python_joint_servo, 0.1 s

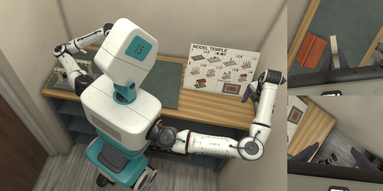R joints 124 70 -98 84 -86 111 -127, 442 -492 1119, 7 -6 -100, -64 -76 0, 128. L joints 73 70 -51 118 92 -101 15, 420 314 1025, 19 -11 -98, -50 -86 0, 22. Torso joints 360. Base. Camera -369 -391 2030, 51 34 -79, 57 -82 2
right.servo_j([2.158, 1.225, -1.718, 1.462, -1.494, 1.938, -2.216])
right.gripper.move(0.128)
left.servo_j([1.267, 1.229, -0.892, 2.057, 1.602, -1.756, 0.266])
left.gripper.move(0.022)
torso.move(0.360)
base.move(0.000, 0.000, 0.000)

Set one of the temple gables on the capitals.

right.servo_j([2.158, 1.226, -1.718, 1.464, -1.495, 1.938, -2.215])
left.servo_j([1.303, 1.394, -0.823, 2.145, 1.707, -1.815, 0.460])
left.gripper.move(0.010)
